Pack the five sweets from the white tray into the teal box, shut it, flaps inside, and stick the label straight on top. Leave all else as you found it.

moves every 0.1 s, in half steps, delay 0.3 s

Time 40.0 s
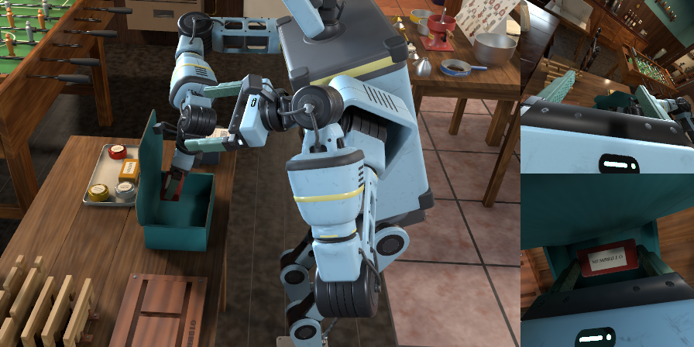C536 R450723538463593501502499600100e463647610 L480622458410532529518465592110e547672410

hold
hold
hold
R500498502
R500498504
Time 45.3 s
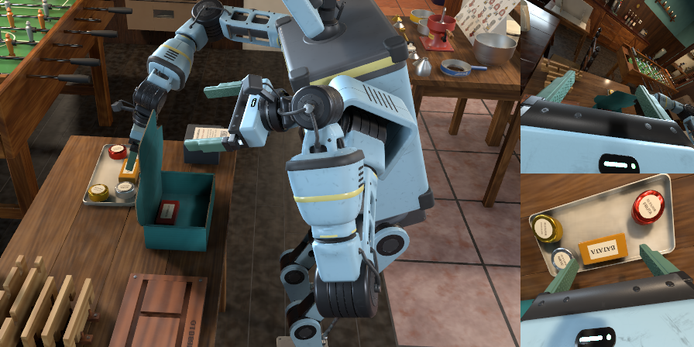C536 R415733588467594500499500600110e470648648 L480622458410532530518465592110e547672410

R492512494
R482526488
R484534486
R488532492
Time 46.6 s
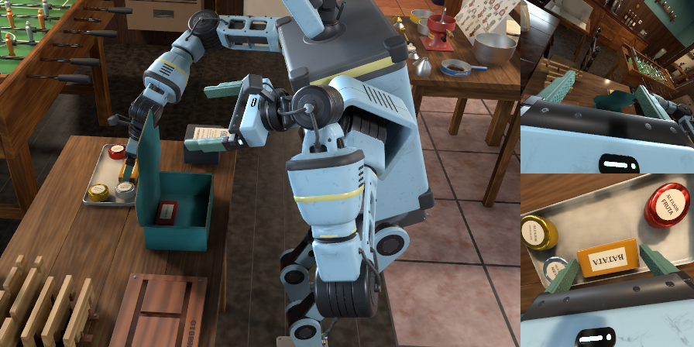C536 R411744586466594500498500600110e468655642 L480622458410532530518465592110e547672410

hold
R502500500500500500495
hold
hold
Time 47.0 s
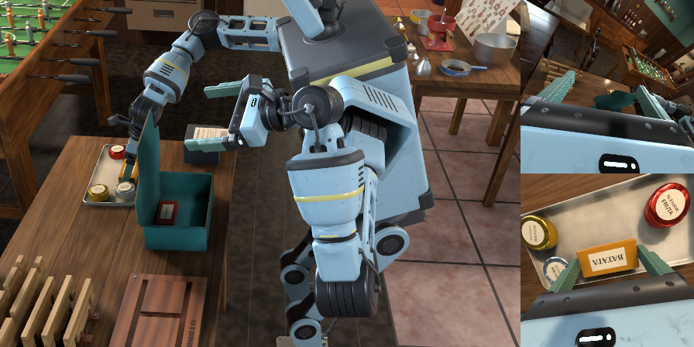C536 R411744586466594500498500600101e468655642 L480622458410532530518465592110e547672410

hold
R498500500500500500495
hold
R500500500
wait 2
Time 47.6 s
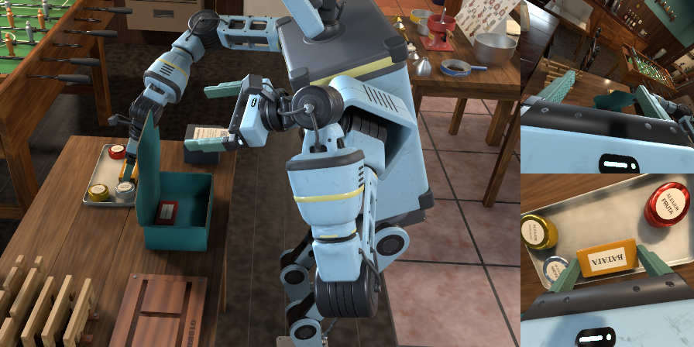C536 R411744586466594500498500600100e468655642 L480622458410532530518465592110e547672410

R510472506
R518442514e509458530
R517420532500504500500e515444544
R519418548500506498500e523448554
R529422557500506498500e533454565
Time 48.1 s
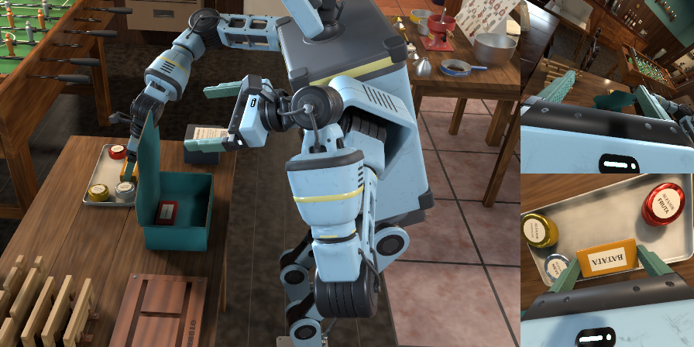C536 R413740586466594500498500600100e469654643 L480622458410532530518465592110e547672410

R543426559500506500500e541456569
R565442553e550466573
R581454542e549478565
R593470526e543484551
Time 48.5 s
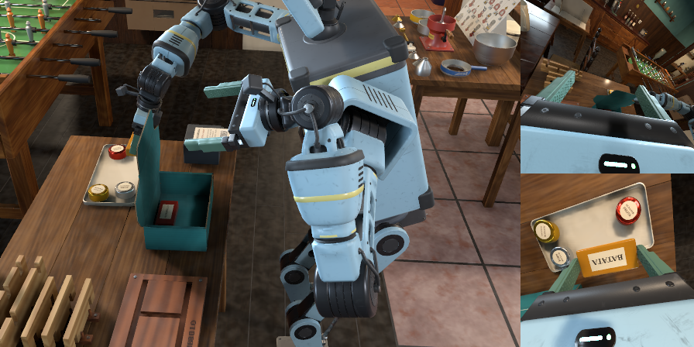C536 R420721598467594501503500600100e476640659 L480622458410532530518465592110e547672410

R600482506
R596490478500498500500
R587496452
R564502427502498500500e457496449
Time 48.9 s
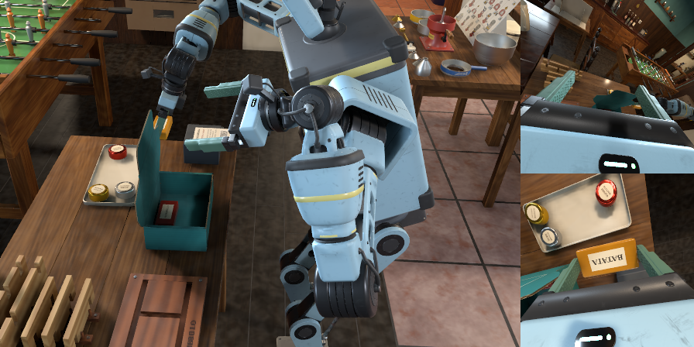C536 R436715604467594501503500600100e484637669 L480622458410532530518465592110e547672410

R542502409502498500500e440494421
R524506401e438500407
R514508398e444506401
R506510398e452510397
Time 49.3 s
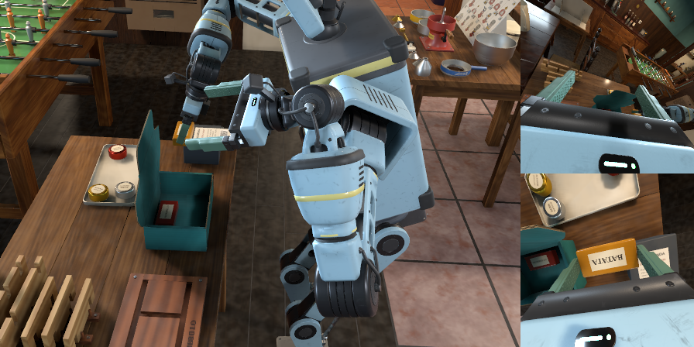C536 R453714592466594501502499600100e482637666 L480622458410532529518465592110e547672410

R500512398e460512397
R494516398e468518397
R490516396e476520398
R484520398e484522400
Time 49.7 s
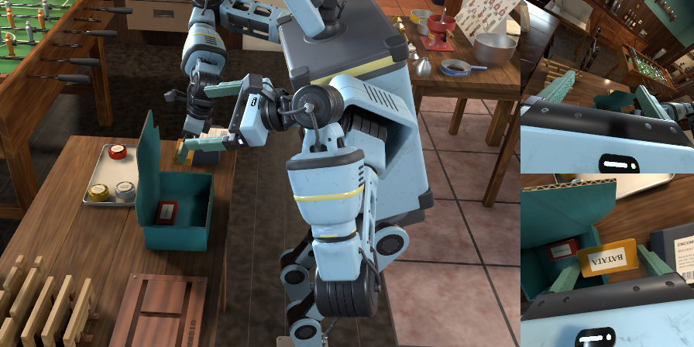C536 R455716570467594501502499600100e469637644 L480622458410532529518465592110e547672410

R480524404e490526408
R478520420e496522426
R483516442e501516446
R489508470
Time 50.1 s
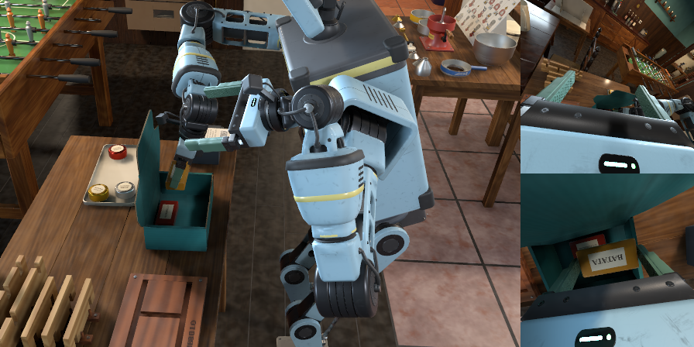C536 R453721547467594501502499600100e464642622 L480622458410532529518465592110e547672410

R496502492
hold
hold
R492518498500498502500
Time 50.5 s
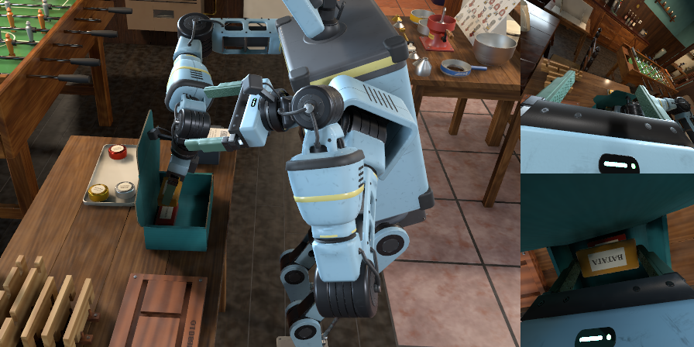C536 R450723537467594501502500600100e463646609 L480622458410532530518465592110e547672410

R486540496500496502500
R484554494500496500500
R482552494500496500500
R490544498
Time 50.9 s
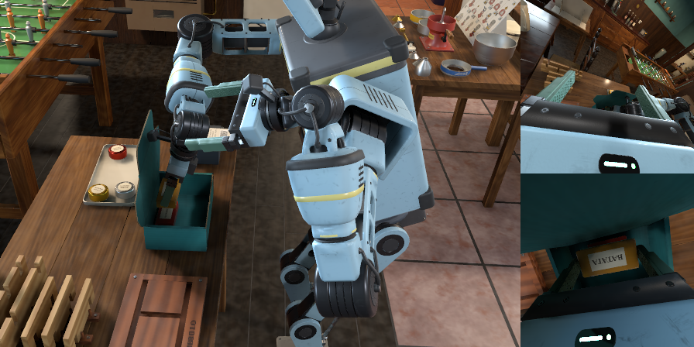C536 R449726537466594501501500600100e463646609 L480622458410532530518465592110e547672410

R496530498
R500514500
hold
hold
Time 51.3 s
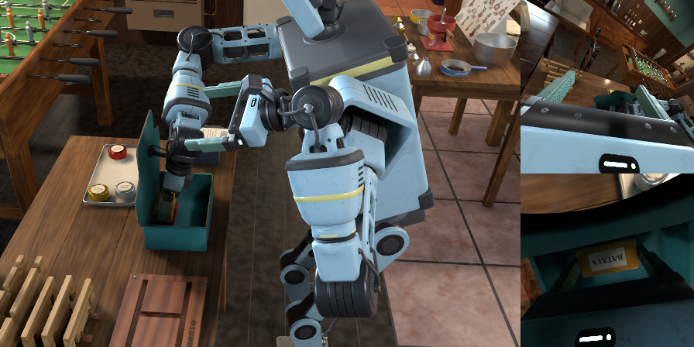C536 R446737536467594500499499600100e464654607 L480622458410532530518465592110e547672410

R500502500500500500510
hold
hold
hold
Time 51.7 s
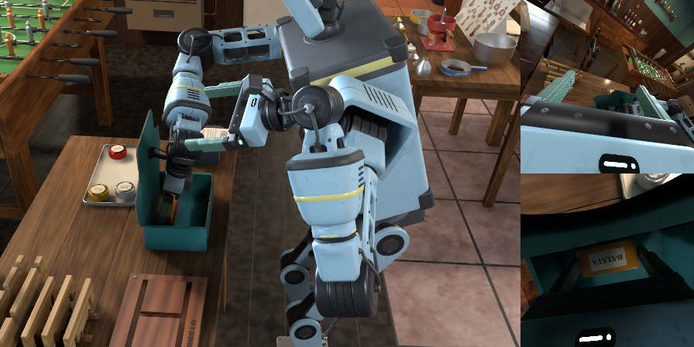C536 R446738536466594499499500600100e464655607 L480622458410532530518465592110e547672410

hold
hold
R508468502e498474502
R514440508e496454512
R511432534500496500500
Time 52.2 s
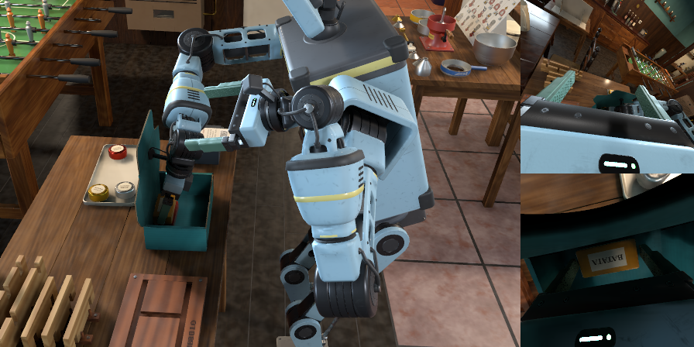C536 R446738536466594500499500600110e464655607 L480622458410532530518465592110e547672410

R509446568500490500500
R502458592500486500500
R500472602500486500500e512466608
R496480606500486500500e520470610
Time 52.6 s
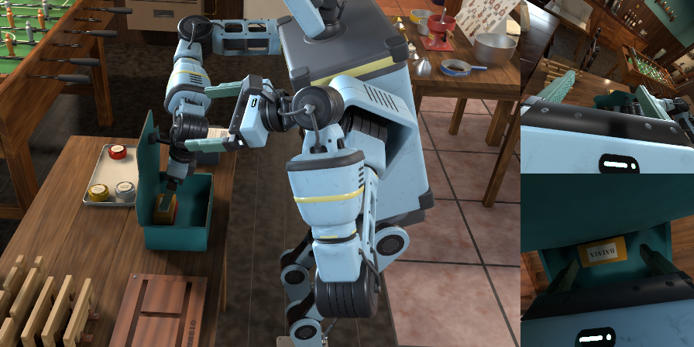C536 R448726541466594499496500600110e463648611 L480622457410532530518465592110e547672410

R494484608500488500500e530476613
R494492608500488498500e540486611
R488494606500486500500e548488607
R484502606500488500500e554494601
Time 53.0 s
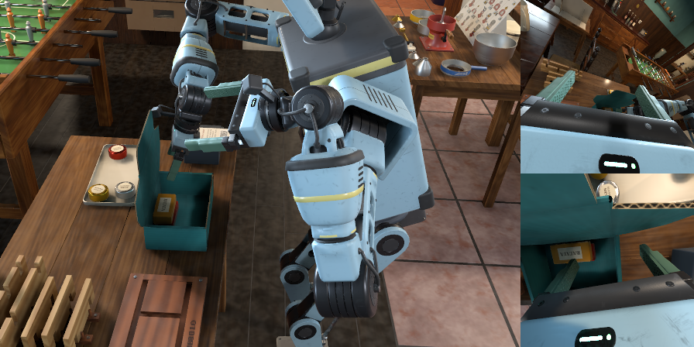C536 R448720563466594495486500599110e466640635 L480622458410532530518465592110e547672410

R476502605500488500500e560498595
R460498597500490500500e558498577
R442500587500494500500e545498555
R419504566e518500522
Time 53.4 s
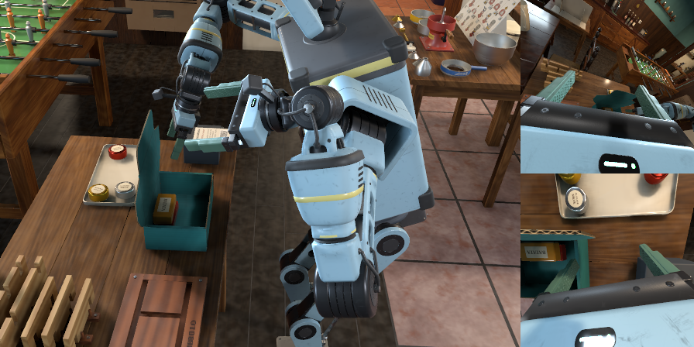C536 R445720587466594491476500597110e476638658 L480622458410532530518465592110e547673410

R405508546e496504496
R397512528500504502500e477508474
R394526518500508502500e465518461
R400542514500508500500e461528453
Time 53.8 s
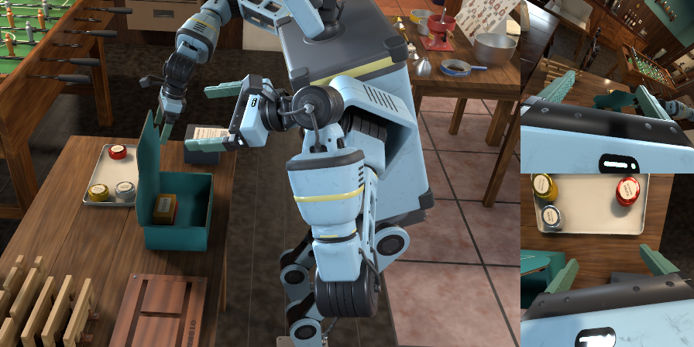C536 R428720605466594490472500596110e485638670 L480622458410532530518465592110e547672410

R406550516500508502500e463534451
R424546518500508502500
R446538517500508502500
R470520511
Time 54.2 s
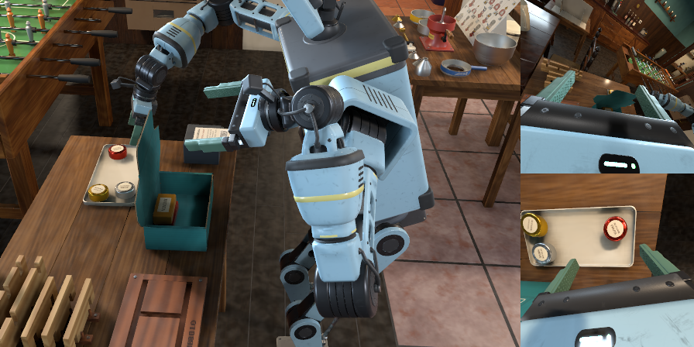C536 R406728609465593492478500597110e477643660 L480622458410532529518465592110e547672410

hold
R500500498
hold
hold
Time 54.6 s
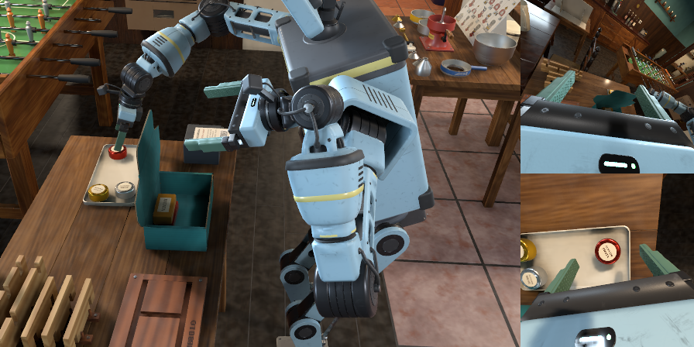C536 R398733612465593493481500598110e474648656 L480622458410532530518465592110e547672410

hold
R492514498500500500495
R486528496
R488534496500500498495
R492530498500500500495
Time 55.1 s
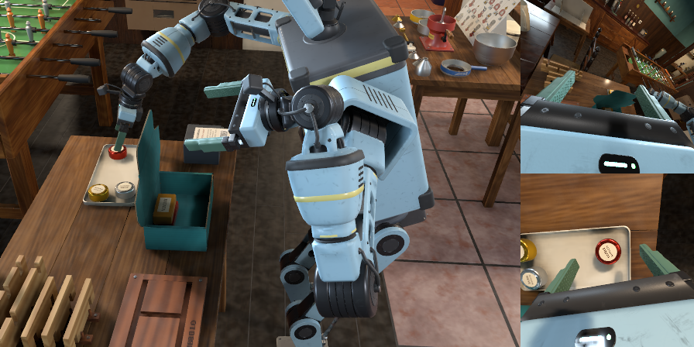C536 R399733612464593493481500598110e474648656 L480622458410532530518465592110e547672410

R496528498
R500524500500500500495
R500516500
R500506500500500500495
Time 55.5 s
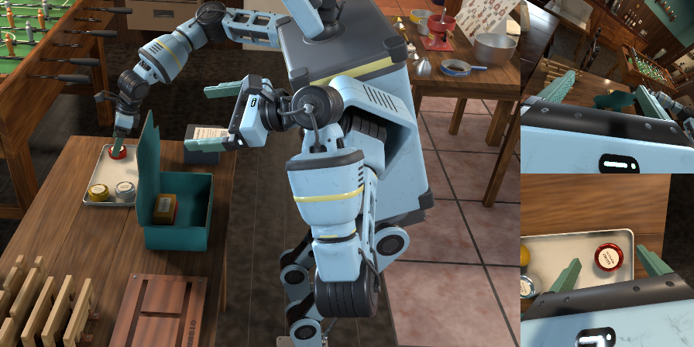C536 R396739611465593493481500598100e473652653 L480622458410532530518465592110e547672410

hold
R500500500500500500495
hold
R500500500500500500495
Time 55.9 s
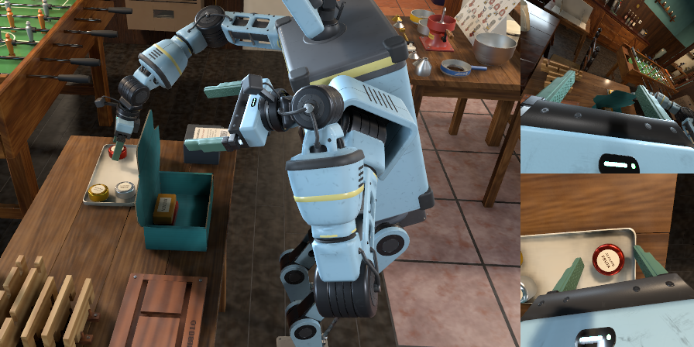C536 R396743611465593493481500598090e472655652 L480622458410532530518465592110e547672410

hold
R500500500500500500497
hold
R500500500500500500497
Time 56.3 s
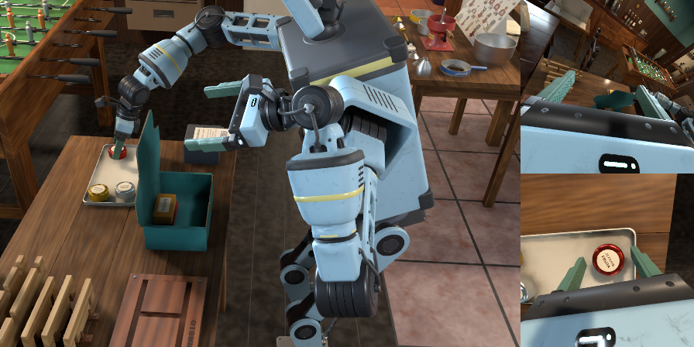C536 R396743611465593493481500598080e472655652 L480622458410532530518465592110e547672410

hold
R500500500500500500497
hold
R500500500500500500497
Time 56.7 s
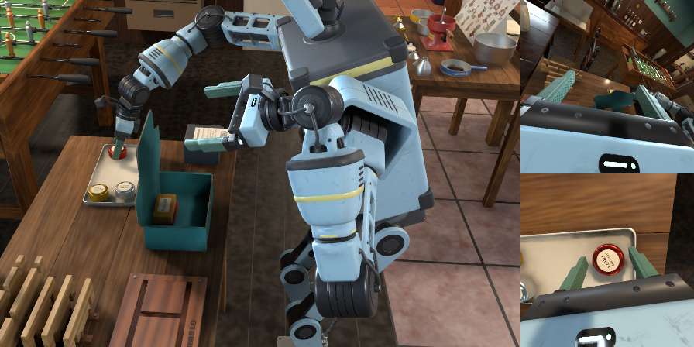C536 R396743611465593493481500598074e472655652 L480622458410532530518465592110e547672410

hold
R500500500500500500497
hold
R500500500500500500497
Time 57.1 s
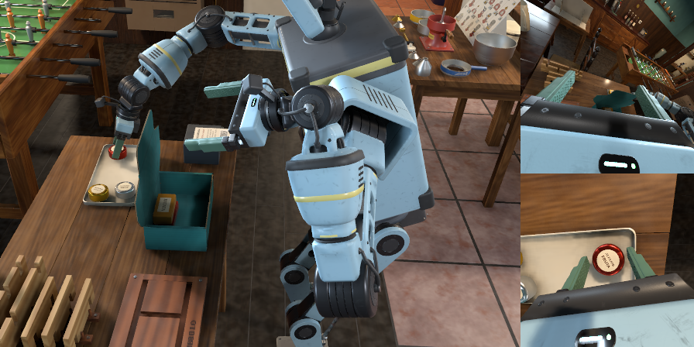C536 R396743611465593493481500598068e472655652 L480622458410532530518465592110e547672410

hold
R500500500500500500497
hold
R500500500500500500497
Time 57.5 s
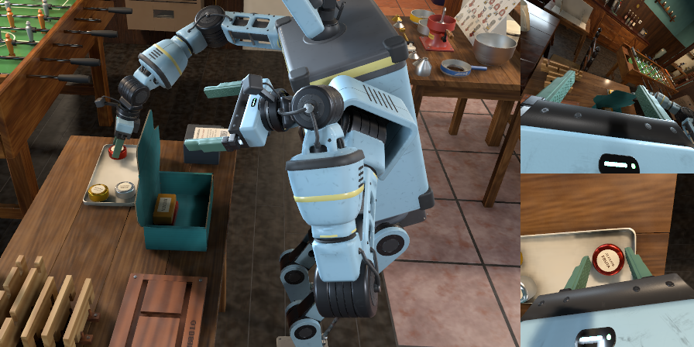C536 R396743611465593493481500598062e472655652 L480622458410532530518465592110e547672410

hold
R500500500500500500497
hold
R500500500500500500497
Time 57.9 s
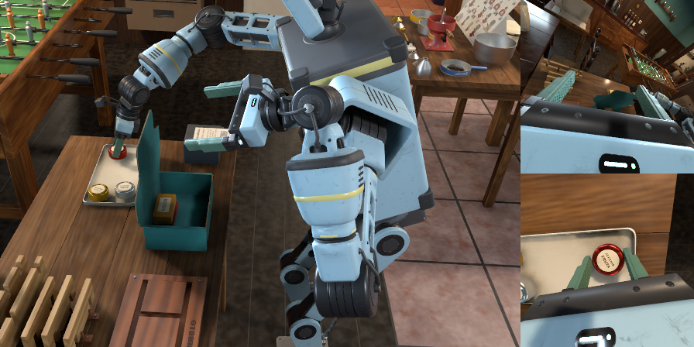C536 R396743611465593493481500598056e472655652 L480622458410532530518465592110e547672410

hold
R500498500500500500497
hold
R500500500500500500497
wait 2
R500494500
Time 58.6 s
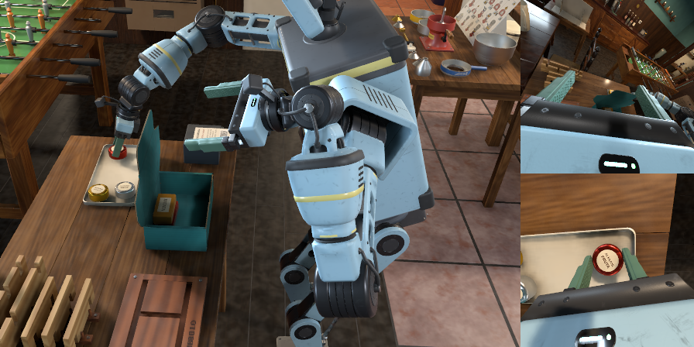C536 R396743611465593493481500598052e472655652 L480622458410532530518465592110e547672410

R500470500e500476504
R504444498
R526430491500502500500
R556434485502504500500
R574438478502506500500
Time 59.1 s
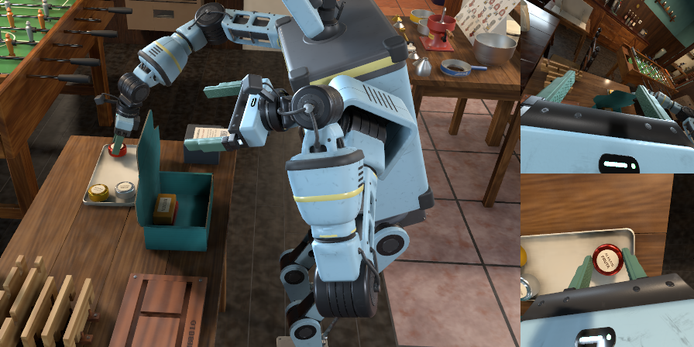C536 R396738611465593493481500598052e472653652 L480622458410532530518465592110e547672410

R584446476500506500500e525456535
R590452476500506500500e525462531
R591458474e525470529
R593464472500504498500e520474522 L500500500
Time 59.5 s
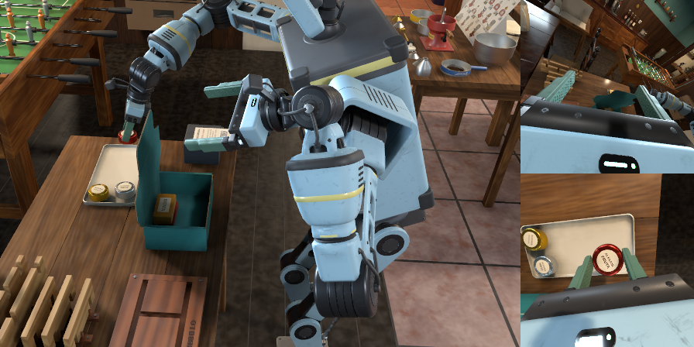C536 R408725607464593495484500599052e476643659 L480622458410532530518465592110e547672410

R595472470500504498500
R593478462
R589486454
R581490440
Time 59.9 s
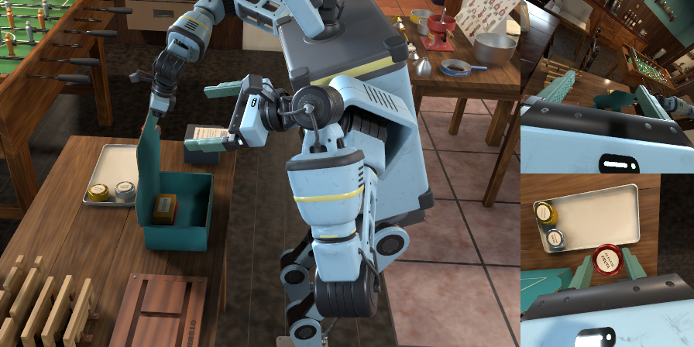C536 R431715600464593496488500599052e483635666 L480622458410532530518465592110e547672410

R569496429502502500500e461492443
R552502415e450492423
R538504405e448500407
R526506399e452504401
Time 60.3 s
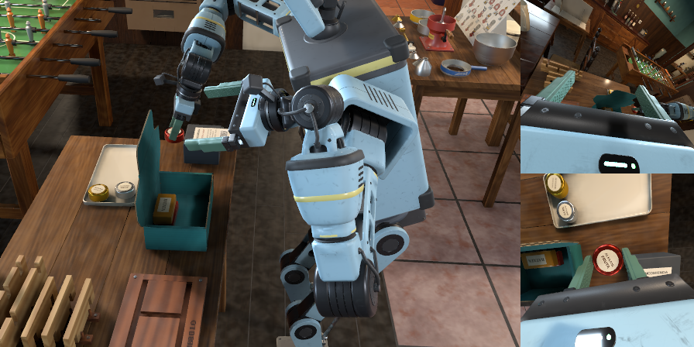C536 R447713590464593496488500599052e481634664 L480622458410532530518465592110e547673410

R522512402e458512399
R518512400e466514399
R518518400500498500500e474520397
R516518400e482520396
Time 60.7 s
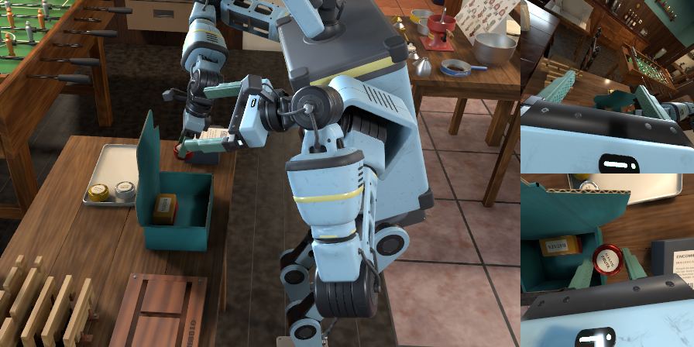C536 R454714569464593496489499599052e470634645 L480622458410532529518465592110e547672410

R518522402e490522398
R518524402e496528400
R516520406e502526406
R516522422e506526422
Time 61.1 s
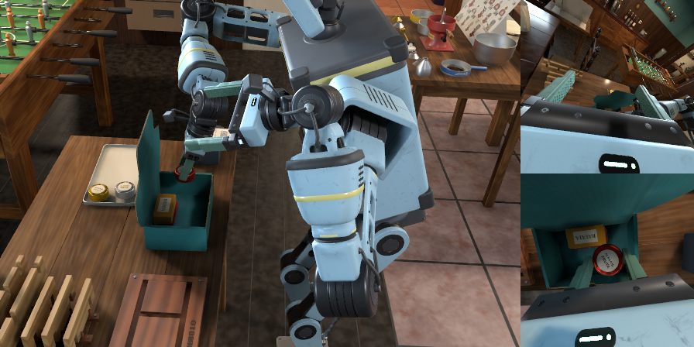C536 R458718547465593497488499599052e464637622 L480622458410532529518465592110e547672410

R511516442e509518442
R505508468
hold
hold
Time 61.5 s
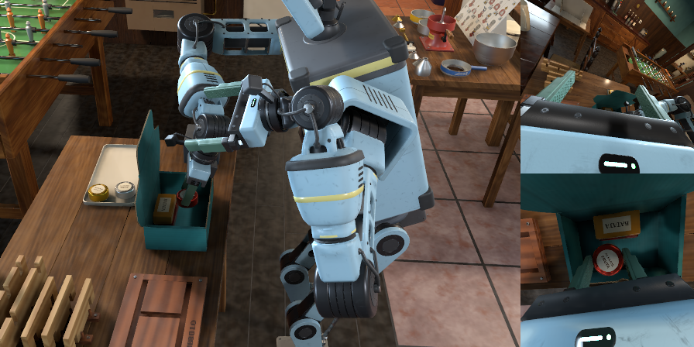C536 R462723528465593497488499599052e464643602 L480622458410532530518465592110e547672410

hold
R500526500
R502554500
R504574500500498500500
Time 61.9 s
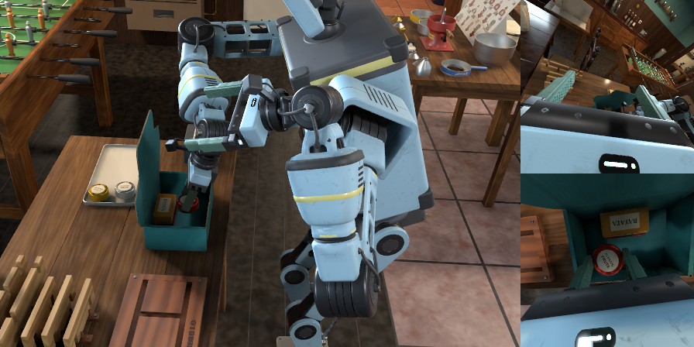C536 R462724526465593496488500599052e465644598 L480622458410532530518465592110e547672410

R504574500e506544488
R502562502e506534490
R500540500
R502520500
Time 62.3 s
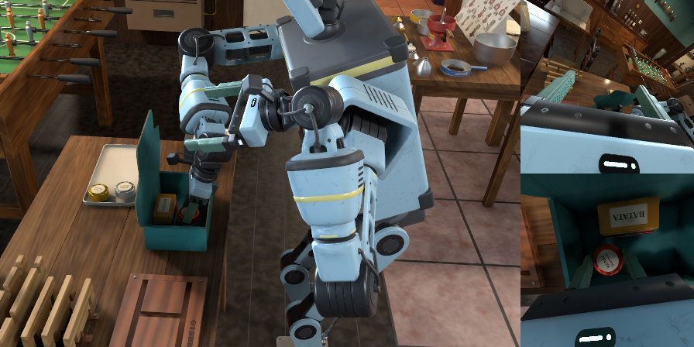C536 R463736526465593496487500599052e465651597 L480622458410532530518465592110e547672410

hold
hold
R500500500
R500500500500500500519
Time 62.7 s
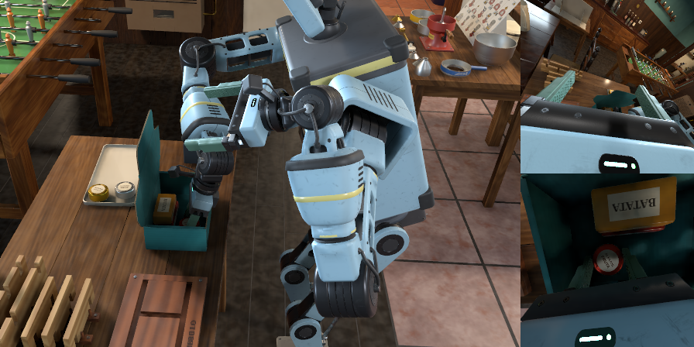C536 R463743526464593496487500599052e466657595 L480622458410532530518465592110e547672410

hold
hold
hold
hold
hold
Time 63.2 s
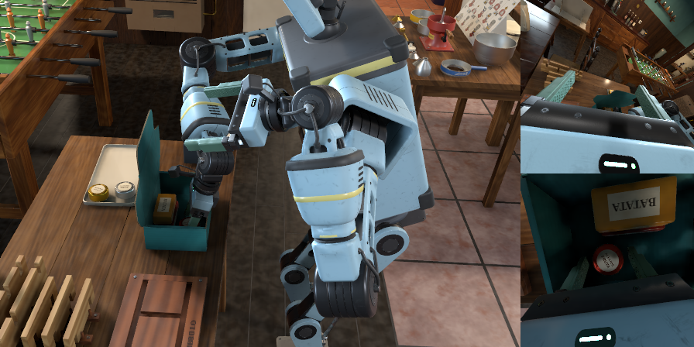C536 R463743526464593496487500599071e466657595 L480622458410532530518465592110e547673410

R502470500
R502440502
R498422514500498500500e491444524
R495422532500494500500e489440540
R485444562500490500500e488450572
R476472589500488500500e492466596
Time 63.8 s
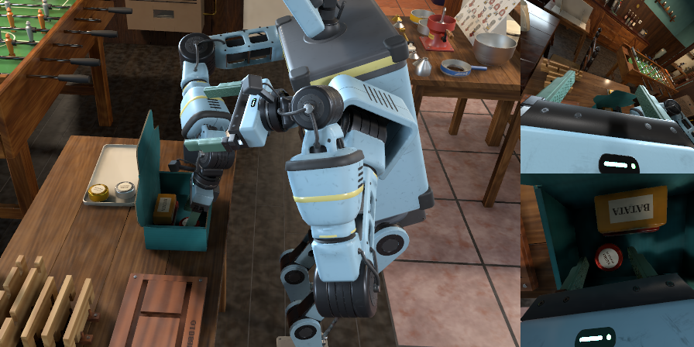C536 R463737526464593496487500599071e465653596 L480622458410532530518465592110e547672410

R472484601500486500500e498472610
R470486601500486500500e506472612
R472488599500486500500e514476612
R470484599500484500500e524476614
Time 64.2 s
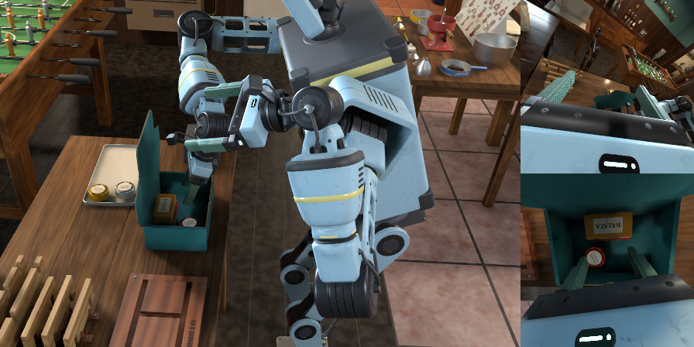C536 R460725538464593493481500598071e463643611 L480622458410532530518465592110e547673410

R470486599500484500500e532478611
R468488599500486500500e540480605
R464492597500484498500e548484603
R460494595500484498500
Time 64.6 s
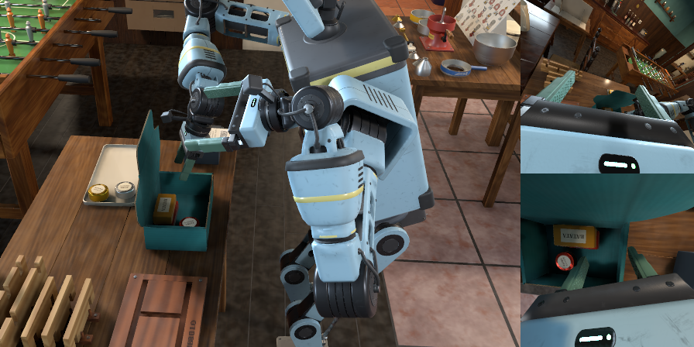C536 R454722560465593489469500595071e466637636 L480622458410532530518465592110e547673410

R454500591500484500500e554512589
R444504583500482500500e547518571
R425504560500480500500
R409502532500482500500
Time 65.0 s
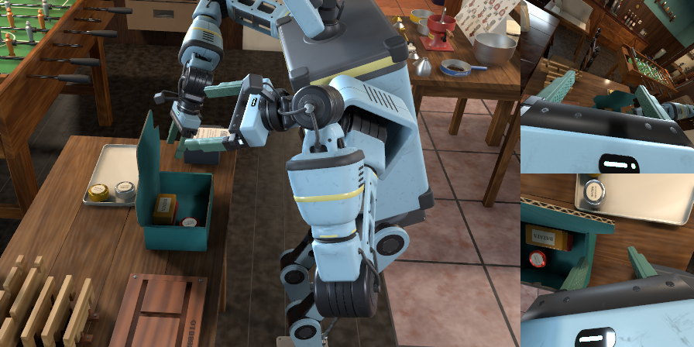C536 R446719582467593485458500591071e477634658 L480622458410532530518465592110e547672410

R402508496500484500500
R403512468500486500500e455510439
R409518448500488500500e448516423
R415522438500490502500e450528417
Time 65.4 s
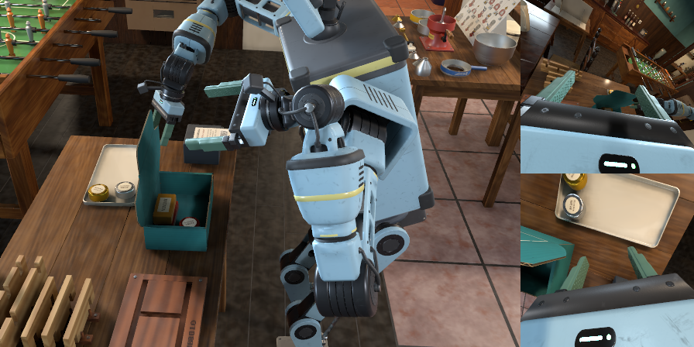C536 R430720595469593480446500584071e482636667 L480622458410532530518465592110e547672410

R424526428500492502500e454536411
R432528421e460538405
R446530413e466540399
R458530409500502500500e476538400
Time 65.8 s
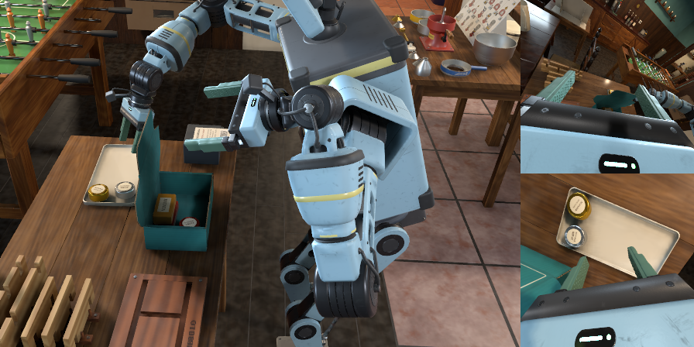C536 R410724586471593477439500579071e472641652 L480622458410532529518465592110e547672410

R478528418500504502500
R497522438500506502500
R501510466500506502500
hold
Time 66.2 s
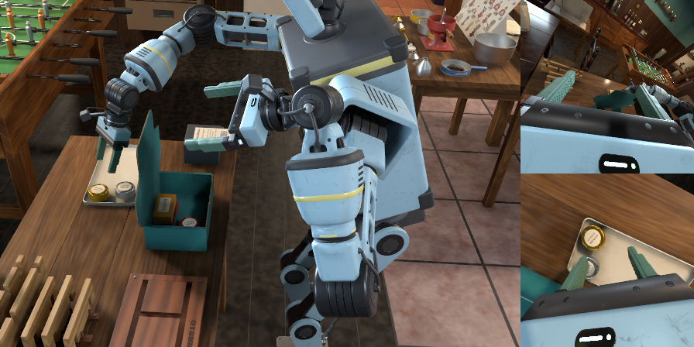C536 R398730568472593477438501578071e465649631 L480622458410532529518465592110e547672410

R500500498
hold
hold
hold
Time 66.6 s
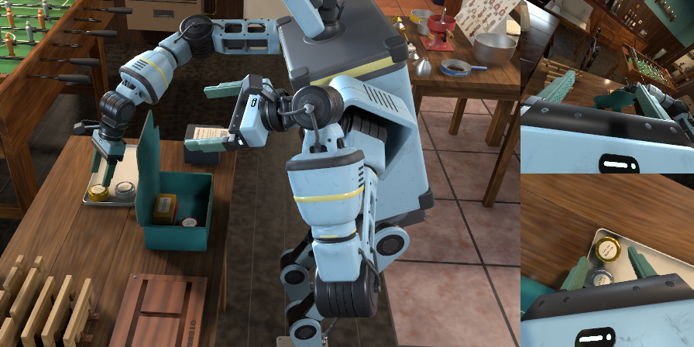C536 R397733560470593478441500580071e464652623 L480622458410532530518465592110e547672410

R492512494
R484526488
R486534488
R492534492
R498530496
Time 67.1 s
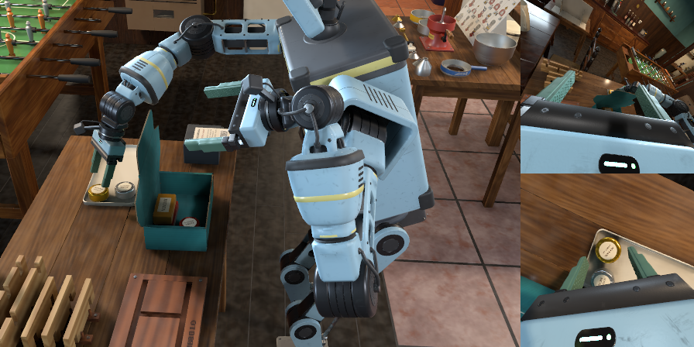C536 R397733559470593478441500580071e464653622 L480622458410532530518465592110e547672410

R500526500
R498516500
hold
hold
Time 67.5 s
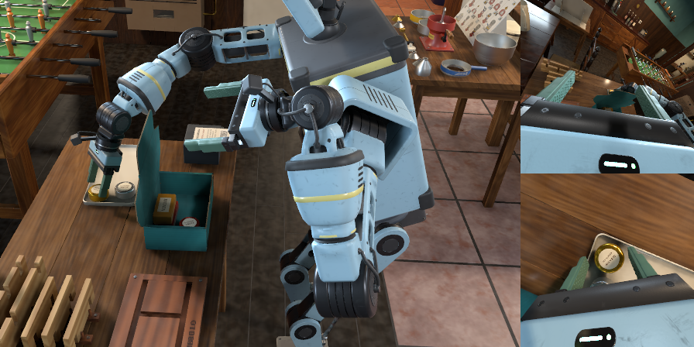C536 R395741557470593478441500580071e464659617 L480622458410532530518465592110e547672410

hold
R500500502500500500497
hold
R500500500500500500497
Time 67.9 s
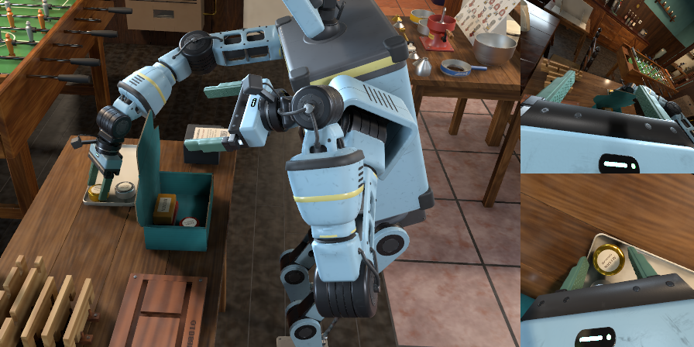C536 R394743557470593478441500580071e464661616 L480622458410532530518465592110e547672410

R500500500500500500497
hold
R500500500500500500497
hold
